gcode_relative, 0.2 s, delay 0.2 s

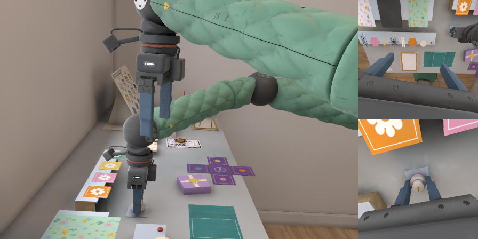R 913 149 23, 0 1 -100, 21 -98 0, 35. L 817 351 324, 0 0 -100, 0 -100 0, 110. Base. Camera 660 925 490, 19 -95 -27, -98 -21 6

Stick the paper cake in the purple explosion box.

T1 G91 G1 X-15.3 Y-30.9 Z20.9 A-0.2 B-0.1 C0.0 S32.2
T2 G91 G1 X-0.5 Y-0.8 Z0.6
